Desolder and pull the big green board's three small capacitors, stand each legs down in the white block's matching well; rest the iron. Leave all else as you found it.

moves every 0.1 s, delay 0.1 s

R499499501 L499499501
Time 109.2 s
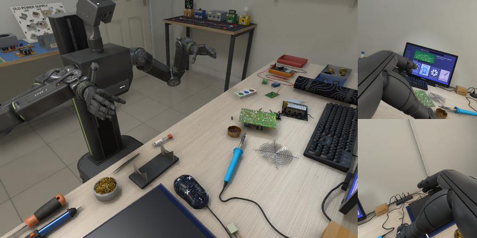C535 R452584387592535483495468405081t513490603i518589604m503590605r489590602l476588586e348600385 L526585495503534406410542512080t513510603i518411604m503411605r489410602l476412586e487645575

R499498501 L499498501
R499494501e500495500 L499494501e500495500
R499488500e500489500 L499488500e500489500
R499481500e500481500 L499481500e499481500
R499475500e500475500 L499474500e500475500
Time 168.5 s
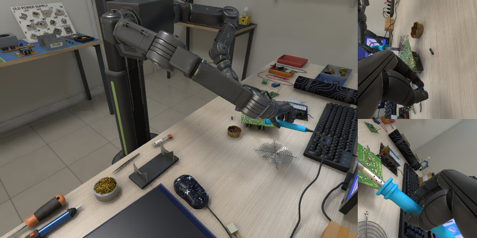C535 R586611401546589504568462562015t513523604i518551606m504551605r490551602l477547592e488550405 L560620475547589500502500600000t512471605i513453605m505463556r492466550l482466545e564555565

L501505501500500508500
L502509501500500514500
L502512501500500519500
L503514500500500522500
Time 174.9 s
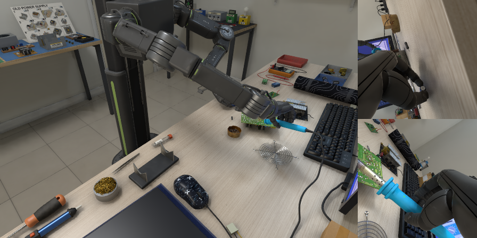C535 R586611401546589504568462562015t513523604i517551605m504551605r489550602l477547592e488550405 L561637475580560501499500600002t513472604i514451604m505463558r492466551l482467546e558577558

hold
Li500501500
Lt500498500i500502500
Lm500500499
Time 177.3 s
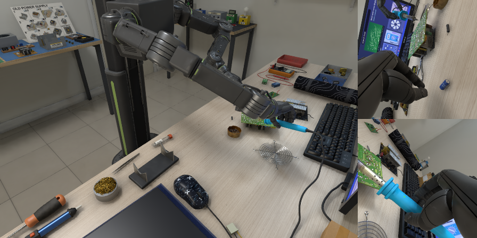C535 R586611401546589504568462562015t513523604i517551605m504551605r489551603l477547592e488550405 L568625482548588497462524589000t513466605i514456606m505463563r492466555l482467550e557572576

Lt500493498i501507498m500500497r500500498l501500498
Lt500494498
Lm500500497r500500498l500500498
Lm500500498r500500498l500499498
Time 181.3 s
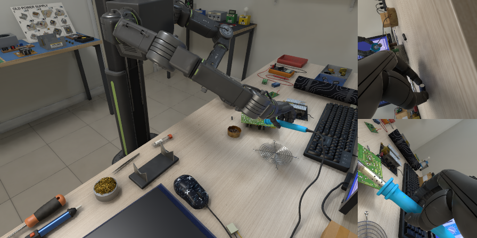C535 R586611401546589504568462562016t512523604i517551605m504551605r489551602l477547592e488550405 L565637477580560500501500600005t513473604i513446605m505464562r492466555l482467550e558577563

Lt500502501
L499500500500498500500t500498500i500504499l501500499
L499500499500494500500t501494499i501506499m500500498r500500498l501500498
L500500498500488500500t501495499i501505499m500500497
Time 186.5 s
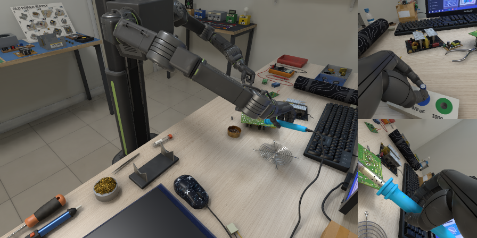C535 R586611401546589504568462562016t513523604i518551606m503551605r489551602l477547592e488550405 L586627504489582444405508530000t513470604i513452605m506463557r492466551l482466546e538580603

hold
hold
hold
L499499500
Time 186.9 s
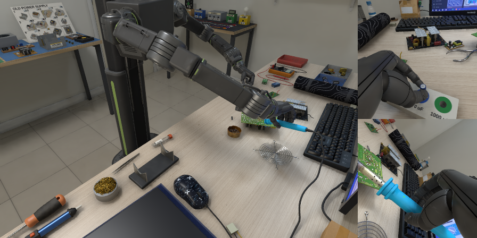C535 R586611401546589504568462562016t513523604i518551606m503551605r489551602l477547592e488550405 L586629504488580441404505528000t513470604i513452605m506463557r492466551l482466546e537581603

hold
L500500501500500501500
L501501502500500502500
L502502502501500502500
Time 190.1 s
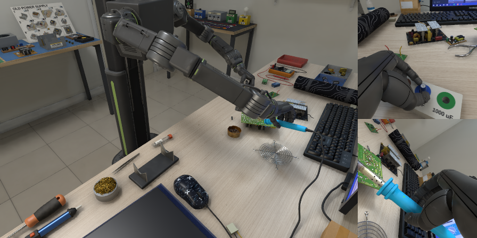C535 R586611401546589504568462562016t513523604i518551606m503551605r489551602l477547592e488550405 L587632504486580442404503528009t514476604i513444605m506463559r492466552l481466546e537582602

Lt497508500i500500499r500500502l500500501
Li500502500r500500502l501501503
Lt498498500i501503500
Lt499493499i501505499m500500498r500499499l501501501
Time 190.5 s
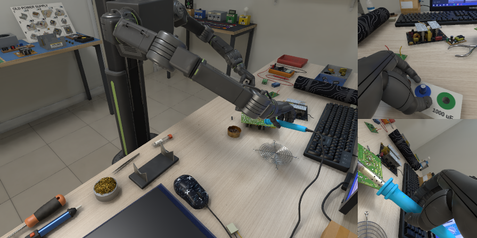C535 R586611401546589504568462562016t513523604i518551606m503551605r489551602l477547592e488550405 L587632504486580442404503528017t514482604i512441605m506463562r492467554l482466548e537582602

Ri499491497m500497499r501499500 Lm500500497r500500498l500500498
Lr500500497
Lt499497500i500501500m500500497l500500498
Lr500500498l500499498
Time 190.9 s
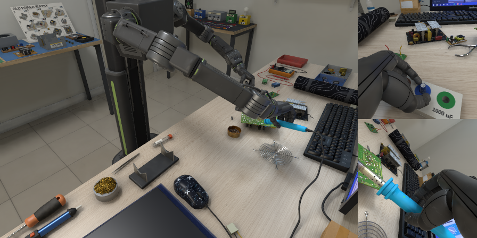C535 R586611401546589504568462562016t513523604i517551606m503551605r490551603l477547592e488550405 L587632504486580442404503528009t514476603i513446604m506463559r492466553l482467547e537582602

Lr500499498
Lt498503501i499496501m499500505r500499503l500501503
Lt498504501
Lt497505501
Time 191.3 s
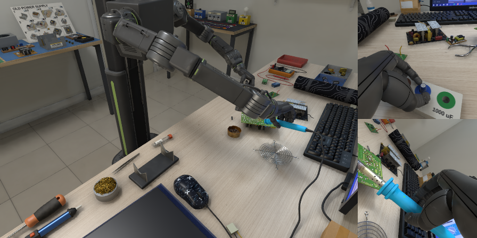C535 R586611401546589504568462562016t513523604i517551606m503551605r490551603l477547592e488550405 L587632504486580442404503528009t514476604i513444605m505464560r492466553l482467548e537582602

Lt497505501
Lt497505501r500501501
Lt497505501
Lt497505501
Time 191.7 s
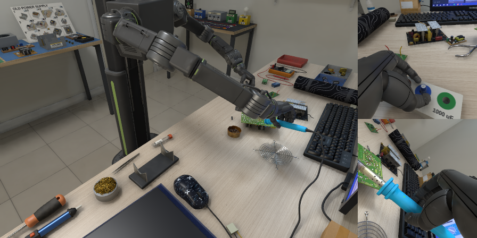C535 R586611401546589504568462562016t513523604i517551606m503551605r490551603l477547592e488550405 L587632504486580442404503528012t514477604i513442605m505463562r492466555l482468550e537582602

Lt496505501
hold
Lt496505500
hold
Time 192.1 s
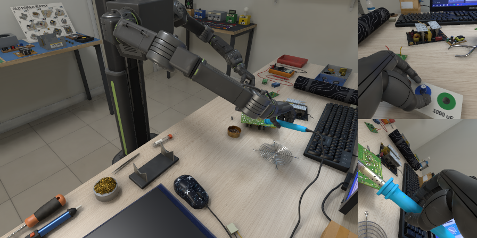C535 R586611401546589504568462562016t513523604i517551606m503551605r490551603l477547592e488550405 L587632504486580442404503528013t514478605i513442605m505463562r492467556l482468550e537582602

L498499500t496505500
L498496501
L499491500t496504500
L499485500
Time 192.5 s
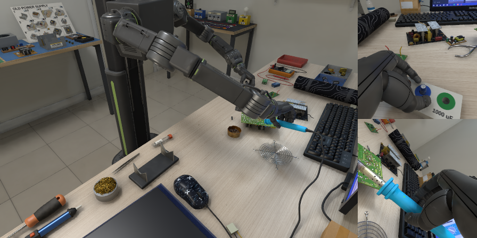C535 R586611401546589504568462562016t513523604i517551606m503551605r490551603l477547592e488550405 L587632504486580442404503528016t511482605i513442605m505463562r492467556l482468550e537582602

L498480495501502499500t500499500
L495476489503504498500t502497500
L492475481506507496500t503496500
L489475472508510494500
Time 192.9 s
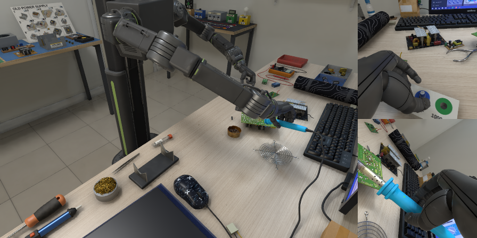C535 R586611401546589504568462562016t513523604i517551606m503551605r490551603l477547592e488550405 L587626503486581444405504530016t511481605i513442605m505463562r492467556l482468550e539580602

L487479465511512493500e520503472
L485485459513514492500e522506464
L484491456514516491500
L483494454514517490500
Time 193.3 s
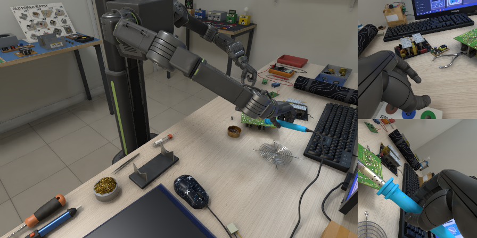C535 R586611401546589504568462562016t513523604i517551606m503551605r490551603l477547592e488550405 L584620494485587454409506541014t512479605i513442605m505463562r492467556l482468550e544581595

L482496453515517490500
L482496453515517490500
L482497453515517490500
L482497453515517490500
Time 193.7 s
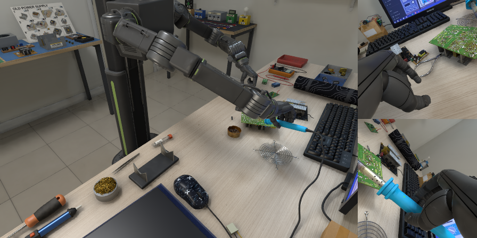C535 R586611401546589504568462562016t513523604i517551606m503551605r490551603l477547592e488550405 L579620479488595471419507558014t513479605i513442605m505463562r492467556l482468550e550583580

L482497453515517490500
L481497453515517490500e511492441
L482497457514516491500
L485497465511513492500
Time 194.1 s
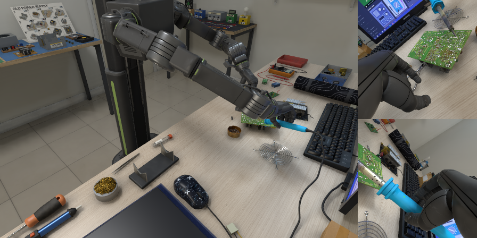C535 R586611401546589504568462562016t513523604i517551606m503551605r490551603l477547592e488550405 L574619465494599489432504573014t513479605i513442605m505463562r492467556l482468550e554583562

L490498476508509494500
L494498487
hold
hold
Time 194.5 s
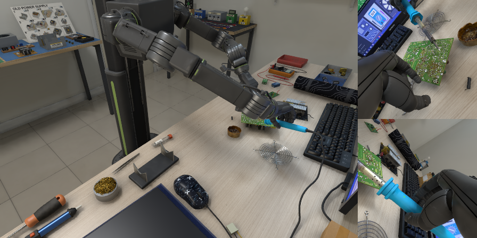C535 R586611401546589504568462562016t513523604i517551606m503551605r490551603l477547592e488550405 L570619455501600501441500581014t513479605i513442605m505463562r492467556l482468550e556580550

hold
R499500502 L497500499500502497500t500497500i500503500
R498501503 L495501497502505493500t500495500i500505500
R498502504 L492502495503509488500
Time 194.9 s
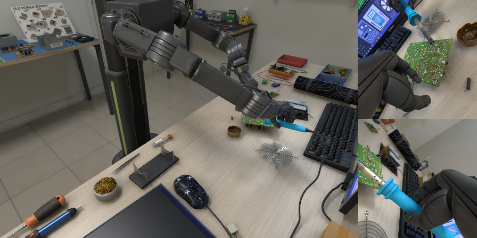C535 R586611401546589504568462562016t513523604i517551606m503551605r490551603l477547592e488550405 L570619455502600501442500581013t513479605i513442605m505463562r492467556l482468550e556580550

R498503505501500500500e499507501 L489502493505511484500t500496499i500504499m500500499
R498505506e498509501 L488503492505513482500t501495499i501505499m500500497r500500498l501499499
R498505506 L487503492506514480500t500499500i500502500m501500500r500499500l500499500
R498505505 L487504491506514480500t500497499i500504499m500500499r500499498l500499499
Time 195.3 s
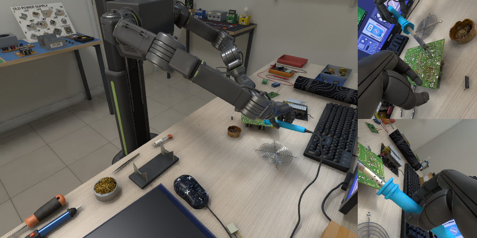C535 R586612402546589504568461562016t513523604i517551606m503551605r490551603l477547592e487551405 L568620453517598505451504587005t513473604i513448605m505463561r492467555l482467549e556580547

R498503504 L487504492506514480500t500497499i500503499m500500498r500500498l500500498
R498501503500501500500 L487505492506514480500t500502501i500498501m500500501r500500501l500500501
L486504492506514480500l500500501
L487505492506514479500m500500502
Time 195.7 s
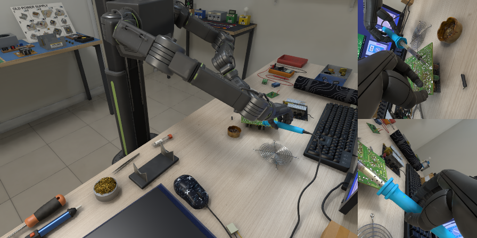C535 R586614403546589505568461562016t513523604i517551606m503551605r490551603l477547592e487552405 L565621450539592507467507594001t513471603i513451604m505463560r492466554l482467548e555580543

L487505492506514479500t500501500m500500501l500500501
L487505492506514480500e498498488
L487505493506514480500e499496488
L487505493506514480500
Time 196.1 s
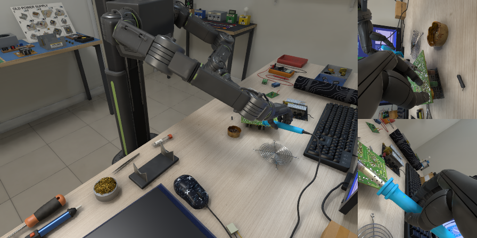C535 R586614403546589504569461561016t513523604i517551606m503551605r490551603l477547592e487552404 L561622447562578505485506599005t513474605i513448606m505464562r492466556l482467550e554580539

L488506493506514480500
L488506493506514480500
L488506493506514480500
L488506494506514480500
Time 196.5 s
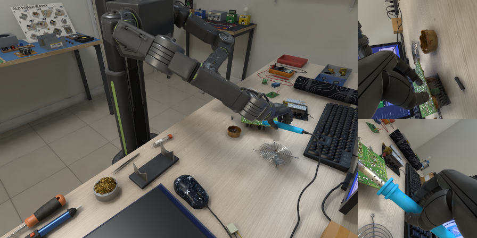C535 R586614403546589504569461561016t513523604i517551606m503551605r490551603l477547592e487552404 L558624444578562499501500600005t513474604i513448606m505464562r492466556l482467550e553580535

L489506494506514480500
L489506494506514480500
L490506494506514480500
L491505495505512483500
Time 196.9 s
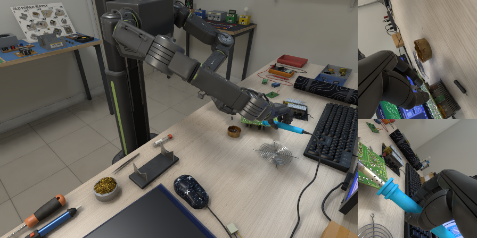C535 R586614403546589504569461561016t513523604i517551606m503551605r490551603l477547592e487552404 L555625442588546491514493599005t513474604i513448606m505464562r492466556l482467550e552580533

L492503496504510486500
hold
hold
hold
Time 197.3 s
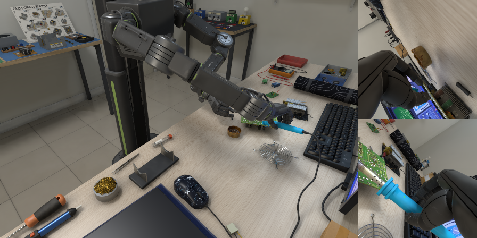C535 R586614403546589504569461561016t513523604i517551606m503551605r490551603l477547592e487552404 L553626440593531482524484596005t513474604i513448606m505464562r492466556l482467550e552580530

hold
hold
hold
R499499502 L500500501
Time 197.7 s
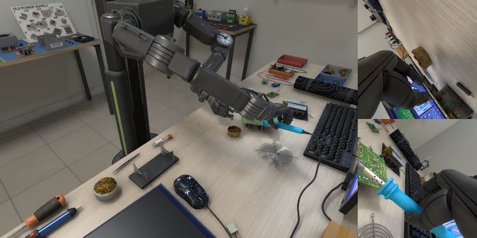C535 R586614403546589504569461561016t513523604i517551606m503551605r490551603l477547592e487552404 L553626440593531481524484596005t513474604i513448606m505464562r492466556l482467550e552580530

hold
R499499503
L500499502
hold
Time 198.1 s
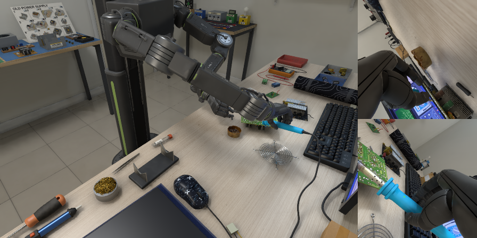C535 R586614404546589504569461561016t513523604i517551606m503551605r490551603l477547592e487552404 L553627440593531482524484596005t513474604i513448606m505464562r492466556l482467550e551580530

hold
hold
L502501500
L505503500
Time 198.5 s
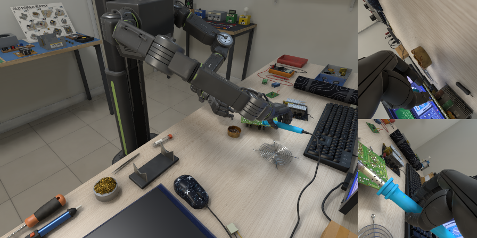C535 R586614404546589504569461561016t513523604i517551606m503551605r490551603l477547592e487552404 L553626440593531482524484596005t513474604i513448606m505464562r492466556l482467550e552580531

L509506499
L512508498
L514509498e500498498
L515509498e500498498
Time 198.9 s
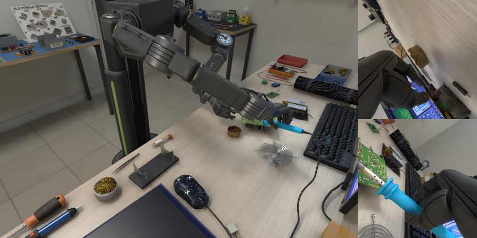C535 R586614404546589504569461561016t513523604i517551606m503551605r490551603l477547592e487552404 L555628439593531482524484596005t513474604i513448606m505464562r492466556l482467550e551580531

L514508498
L513507498
L511505499
L510503499501500500500
